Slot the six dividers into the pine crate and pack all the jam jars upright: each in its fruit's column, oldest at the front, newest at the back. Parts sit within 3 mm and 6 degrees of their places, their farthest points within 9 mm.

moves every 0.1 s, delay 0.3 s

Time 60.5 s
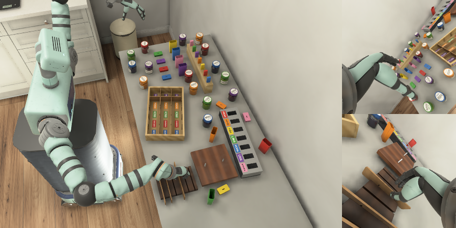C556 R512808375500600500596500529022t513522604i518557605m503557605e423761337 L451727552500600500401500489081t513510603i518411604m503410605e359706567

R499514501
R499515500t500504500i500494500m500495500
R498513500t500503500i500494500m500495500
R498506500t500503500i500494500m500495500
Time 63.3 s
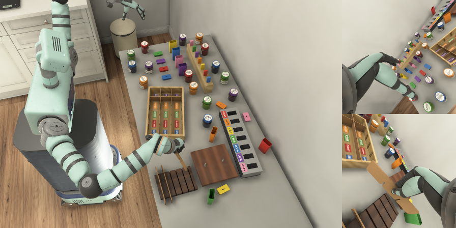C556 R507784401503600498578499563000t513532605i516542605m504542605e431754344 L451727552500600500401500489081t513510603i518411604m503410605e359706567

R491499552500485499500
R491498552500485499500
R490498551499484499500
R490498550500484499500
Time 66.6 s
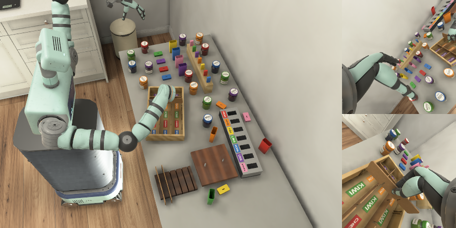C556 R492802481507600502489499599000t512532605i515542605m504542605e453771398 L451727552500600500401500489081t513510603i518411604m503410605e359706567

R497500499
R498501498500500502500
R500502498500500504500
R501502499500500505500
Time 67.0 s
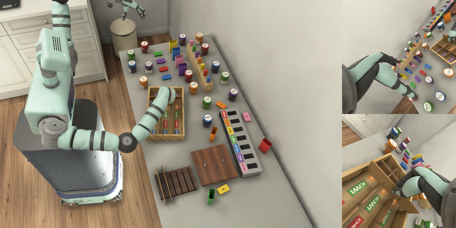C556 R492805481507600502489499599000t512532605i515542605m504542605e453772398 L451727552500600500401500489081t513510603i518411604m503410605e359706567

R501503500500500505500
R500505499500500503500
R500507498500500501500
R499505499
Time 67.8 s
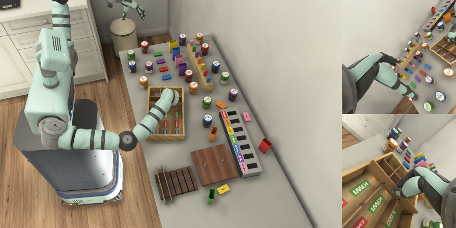C556 R493809481499600502489498599000t512532605i515542605m504542605e453774401 L451727552500600500401500489081t513510603i518411604m503410605e359706567

R499509499t505540474i499473483m500487491
R499511499501500499500t506541472i498472482
R499512499t506542472i497474484m500486491
R499512499m500487492
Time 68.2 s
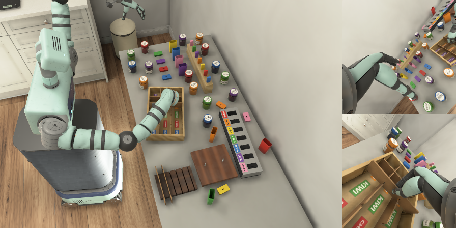C556 R493810480500600502489498599000t512532605i517541605m505541605e453775401 L451727552500600500401500489081t513510603i518411604m503410605e359706567

R499509499
R499505499
R499503499
hold
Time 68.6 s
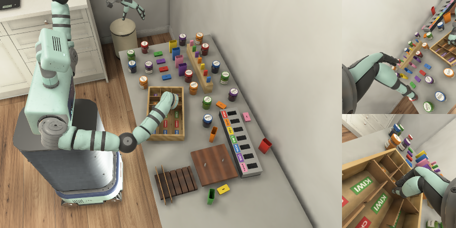C556 R493815481500600502489498599000t513532605i518542605m504541605e452778401 L451727552500600500401500489081t513510603i518411604m503410605e359706567

hold
R499501499
R499499499
hold
R499499499
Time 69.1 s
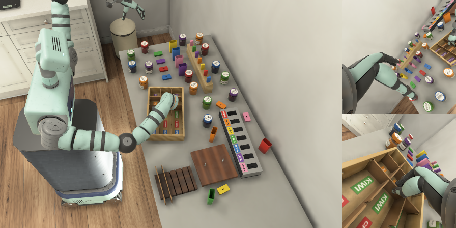C556 R493816480500600503489497599000t513533605i518542605m504541605e452778401 L451727552500600500401500489081t513510603i518411604m503410605e359706567

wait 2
Rt503533481i497479489m500490494
Rt501512496i499493497m500497498
Rt500499500i500501500m500501500
Rt500499500i500501500m500501500
Rt500498500i500501500m500502500
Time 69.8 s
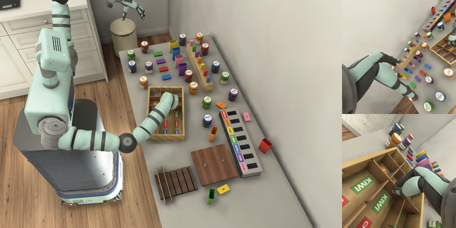C556 R493815480500600503489498599000t513532605i518542605m504541605e452778401 L451727552500600500401500489081t513510603i518411604m503410605e359706567

Rt500498500i500502500m500502500
Rt500496500i500507500m500506500
Rt500490499i500514499m500511500
Rt500492499i500512499m500511500
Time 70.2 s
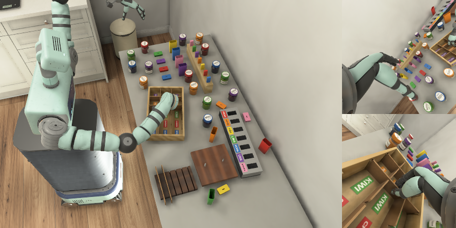C556 R493816481500600502489498599003t513529605i518544606m504544605e452778401 L451727552500600500401500489081t513510603i518411604m503410605e359706567

Rt499496500i500507500
Rm499504500
hold
hold
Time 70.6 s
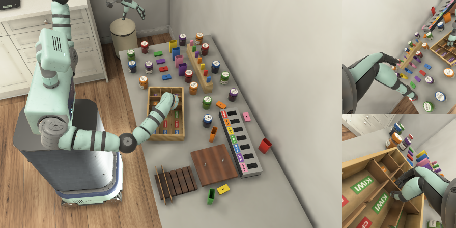C556 R493816481500600502489498599022t513521604i518556605m504555605e452778401 L451727552500600500401500489081t513510603i518411604m503410605e359706567

hold
R499497499
R499490499
R499481498
R499469497500504500500e504481494
R498460493500509500500
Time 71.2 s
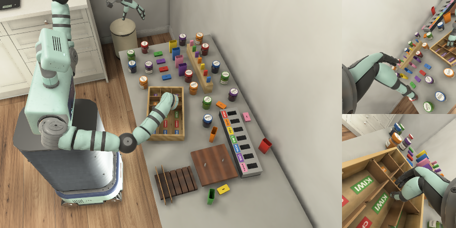C556 R493815481500600502489498599022t512522605i518557605m503556605e452777400 L451727552500600500401500489081t513510603i518411604m503410605e359706567

R499459481500513500500
R500464468500516500500
R500478456500516501500
R500490449500516501500
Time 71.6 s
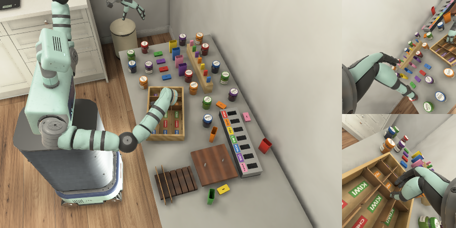C556 R493801478501600502498498600022t512522605i518557605m503556605e454768393 L451727552500600500401500489081t513510603i518411604m503410605e359706567

R500497447500516501500
R500499447500516501500
R501499448500516500500
R501498448499516500500
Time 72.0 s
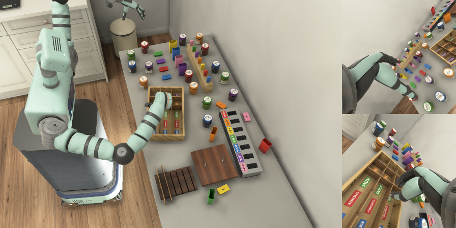C556 R494793459501600502523498597022t512522605i518557605m503556605e450764373 L451727552500600500401500489081t513510603i518411604m503410605e359706567

R500499448499516501500
R500499448500516501500
R500499447499516501500
R500499448499516501500
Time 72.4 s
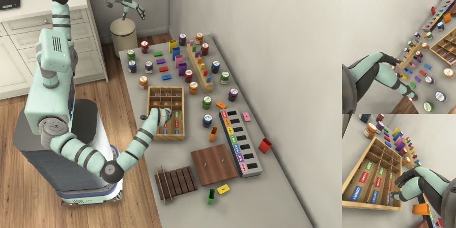C556 R495793436501600502547498588022t512522605i518557605m503556605e440762354 L451727552500600500401500489081t513510603i518411604m503410605e359706567

R501498448499516500500
R501498448500516500500
R500499448500516500500
R500499449499516500500
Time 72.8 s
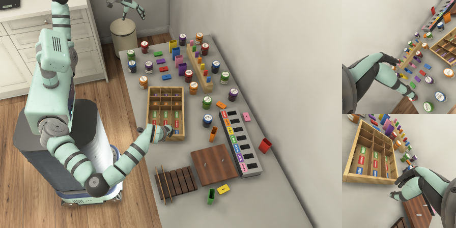C556 R496793412501600501567499574022t512522605i518557605m503556605e428758341 L451727552500600500401500489081t513510603i518411604m503410605e359706567

R500500449499516501500
R500504450499516501500
R500516456499516500500
R500528465499515500500
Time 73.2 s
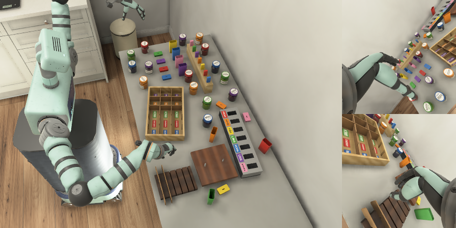C556 R497793389501600501583499555022t512522605i518557605m503556605e416753333 L451727552500600500401500489081t513510603i518411604m503410605e359706567

R500530479500512500500
R500526492500509500500
R499515499
hold
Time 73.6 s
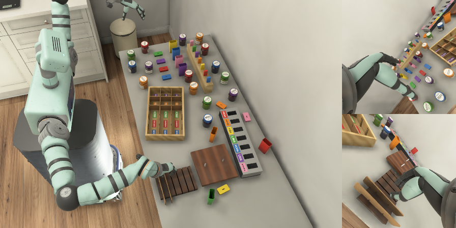C556 R498803372500600500594500534022t512522605i518557605m503556605e411753330 L451727552500600500401500489081t513510603i518411604m503410605e359706567

hold
R499498500
R499500500t500505500i500497500m500498501
R499507500t500507500i500494500m500496501
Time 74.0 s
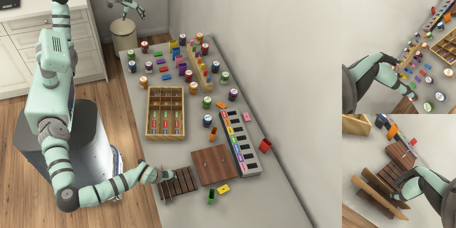C556 R498809371500600500596500529022t512522605i518557605m503556605e411755330 L451727552500600500401500489081t513510603i518411604m503410605e359706567

R498513500499499500500t500507500m500495500
R498514500t500506500i500494500m500494500e503504501
R498512500t500506500i500494500m500494500
R498507500t500506500i500494500m500494500
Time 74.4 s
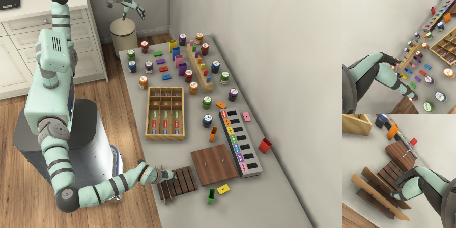C556 R498811371500600500596500529015t512526605i518553606m503554606e411756330 L451727552500600500401500489081t513510603i518411604m503410605e359706567

Rt500506499i500494499m500494499
Ri500495499
Rt501507497i499495498m500498499
Rt502514495i499492497m500497498
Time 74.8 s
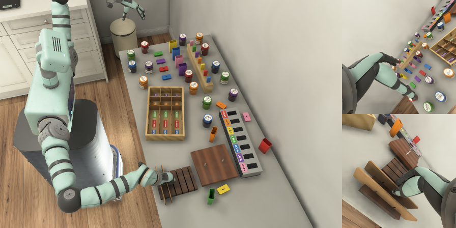C556 R497816370500600500595500530002t513533605i518547606m503547606e411757330 L451727552500600500401500489081t513510603i518411604m503410605e359706567

Rt502518492i499490495m501496497
Rt502517493
Ri499489495m500495497
hold
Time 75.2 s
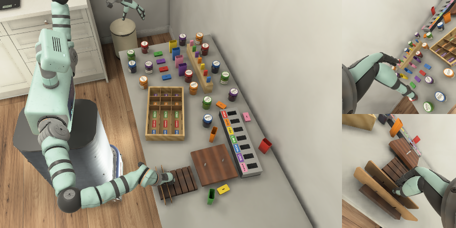C556 R497816370500600500595500530000t513534605i518545605m503546605e411757330 L451727552500600500401500489081t513510603i518411604m503410605e359706567

R499497501m500494498
R499492501
R499485500
R499478500
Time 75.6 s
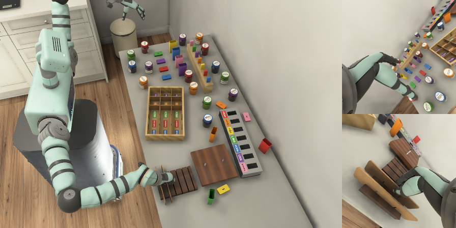C556 R497816371500600500595500530000t513535604i518545605m503546605e411757330 L451727552500600500401500489081t513510603i518411604m503410605e359706567

R499471500
R499461500500497500500
R499453502500493499500
R499452510500488499500
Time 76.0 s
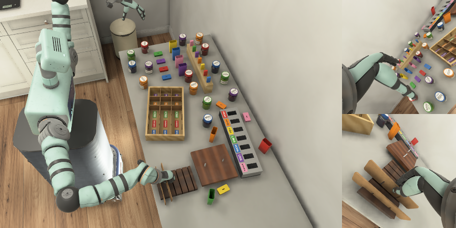C556 R497807370500600499595500530000t513535604i518545605m504546605e410753330 L451727552500600500401500489081t513510603i518411604m503410605e359706567

R498456521500485499500
R498470535499483499500
R498486546499483499500
R498495551500483499500
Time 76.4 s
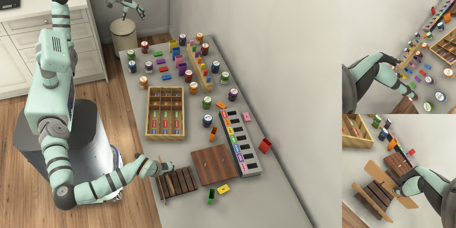C556 R497788375501600499589499545000t513535604i518545605m504546605e411748331 L451727552500600500401500489081t513510603i518411604m503410605e359706567

R498498552500483499500
R497499552499483499500
R497499552499483499500
R498499552500483499500
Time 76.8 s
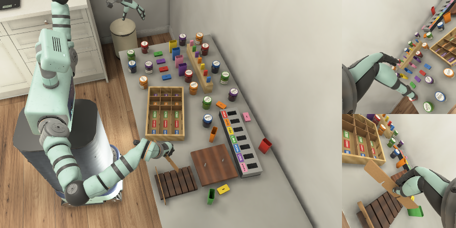C556 R496784396503600499574499567000t513535604i518545605m504546605e422753336 L451727552500600500401500489081t513510603i518411604m503410605e359706567

R498499552500484499500
R497498551500484499500
R497498551500483499500e527504532
R497499551500483499500
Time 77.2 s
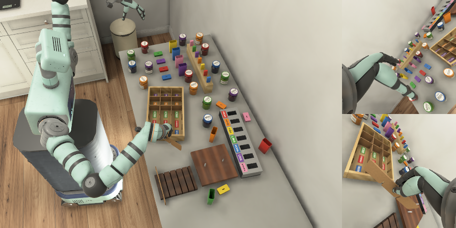C556 R495785420505600498555499584000t513535604i518545605m504546605e434757347 L451727552500600500401500489081t513510603i518411604m503410605e359706567

R497499551500483499500
R497499551500483499500
R498502550500483498500
R498513544500484498500
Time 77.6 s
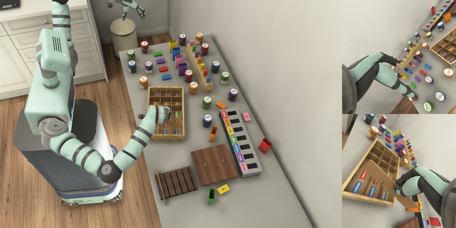C556 R494785443506600499531499595000t513535604i518545605m504546605e446759363 L451727552500600500401500489081t513510603i518411604m503410605e359706567

R498525534500485499500
R498529519500487499500
R498526507500491499500
R499515500500496499500
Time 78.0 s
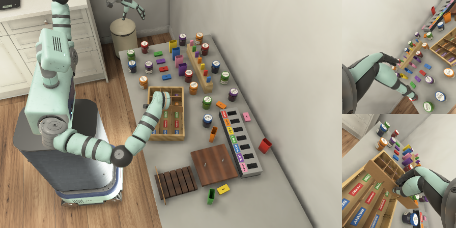C556 R493791462508600500506500600000t513535604i518545605m504546605e452764380 L451727552500600500401500489081t513510603i518411604m503410605e359706567

R499504498
hold
hold
R499498499503500499500
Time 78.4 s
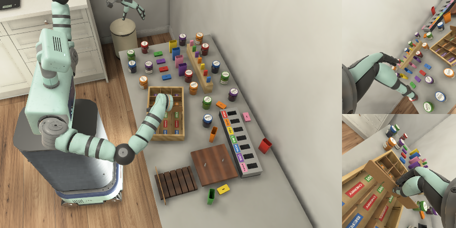C556 R493799464509600500498500600000t513535604i518545605m504546605e452769382 L451727552500600500401500489081t513510603i518411604m503410605e359706567

R499498498506501498500
R499503497
R499507498
R499509499
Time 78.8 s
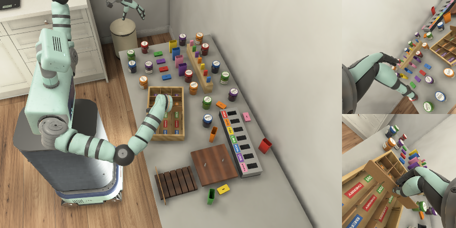C556 R493799464510599504498496600000t513535604i518545605m504546605e451770380 L451727552500600500401500489081t513510603i518411604m503410605e359706567

R500509500
R500508500
R498506499
hold
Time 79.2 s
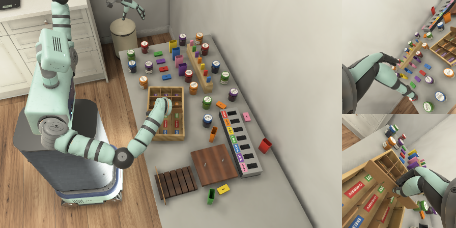C556 R493803464510599505499495600000t513535604i518545605m504546605e451773380 L451727552500600500401500489081t513510603i518411604m503410605e359706567

R497500499
R498500499500500502500
R500502499500500504500t501515494m500493496
R501503499500500506500
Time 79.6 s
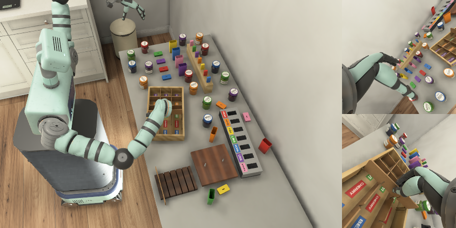C556 R493805464510599505499495600000t513535604i518545605m504546605e450774380 L451727552500600500401500489081t513510603i518411604m503410605e359706567

R501504499500500506500
R501505499
R500506499
R499505499
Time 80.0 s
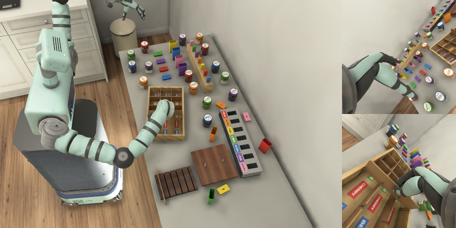C556 R493807464502600505499495600000t512535604i518545605m503545605e451775382 L451727552500600500401500489081t513510603i518411604m503410605e359706567

hold
hold
hold
R500504499t502520491i499487494
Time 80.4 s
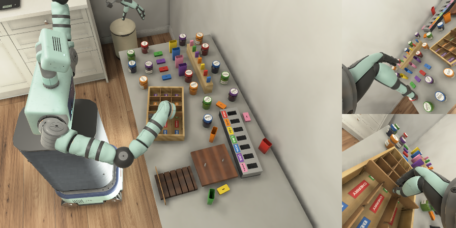C556 R493809464502600505499495600000t512535604i518545605m503545605e451776382 L451727552500600500401500489081t513510603i518411604m503410605e359706567

R500509499t505531482i498479489m501489494
R499511499t506538475i497474485m502486492
R499511499t506538474i496474484
R500511499
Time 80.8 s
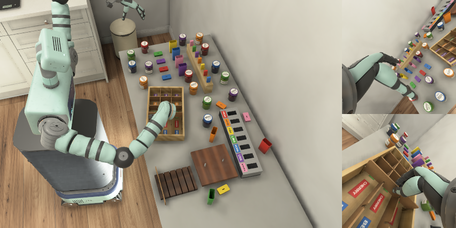C556 R494811464502600505499495600000t513535604i519544605m502545605e451777382 L451727552500600500401500489081t513510603i518411604m503410605e359706567

R500509499m503486492
R500505499
R499503499
hold
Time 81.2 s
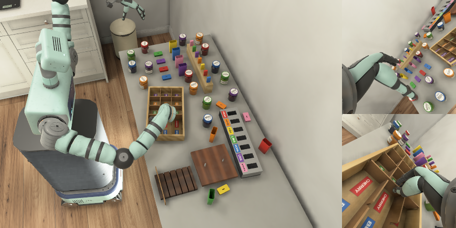C556 R494816464502600505499495600000t512536604i518544605m502545605e450780383 L451727552500600500401500489081t513510603i518411604m503410605e359706567

R499502499500499500500
R499501499
R499499499
hold
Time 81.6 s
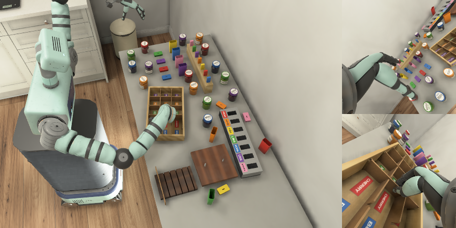C556 R494816464502600505499495600000t512536604i518544605m504545605e450780383 L451727552500600500401500489081t513510603i518411604m503410605e359706567

hold
R499499499t503521490i499486493m500493496
Rt499500500i500499500m500499500
Rt500499500i501501500m500501500
Rt500499500i503501500m500502500
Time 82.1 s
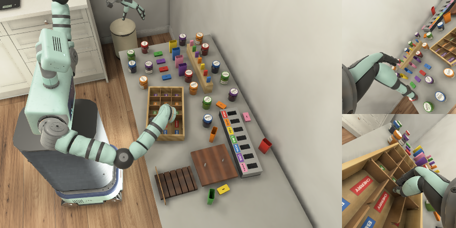C556 R494816464502600505498495600000t512536604i518544605m504545605e450780383 L451727552500600500401500489081t513510603i518411604m503410605e359706567

Rt500499500i501502500m500502500
Rt500498500i500503500m500503500
Rt500491500i500509500m500508500
Rt501489500i500509500m500509500
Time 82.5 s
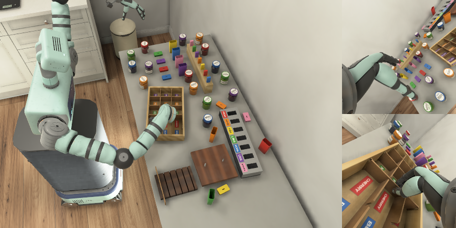C556 R494816464502600505498495600001t512533604i518546605m504547605e450780383 L451727552500600500401500489081t513510603i518411604m503410605e359706567

hold
Rt500495500m499503500
hold
hold
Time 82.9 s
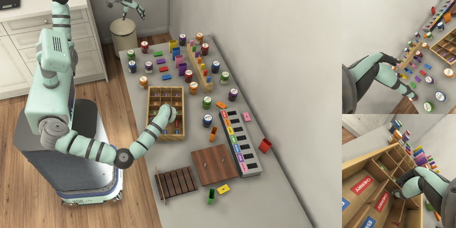C556 R494816464502600505498495600018t513525605i518555605m504555605e450780383 L451727552500600500401500489081t513510603i518411604m503410605e359706567

hold
hold
R499494499
R499486499
R499476499500503500500
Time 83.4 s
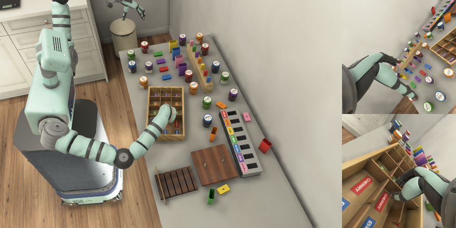C556 R494816464502600505498495600022t512522605i518557605m503556605e450780383 L451727552500600500401500489081t513510603i518411604m503410605e359706567

R499465497500507500500
R498459489500511500500
R497460476500514500500
R496470464500516501500
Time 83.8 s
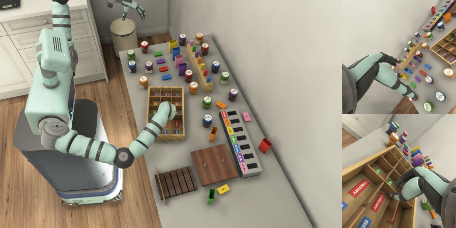C556 R494806464502600505503495600022t512522605i518557605m503556605e451774381 L451727552500600500401500489081t513510603i518411604m503410605e359706567

R496483454500517501500
R497493449500516501500
R497498448499516501500
R496499449499516501500
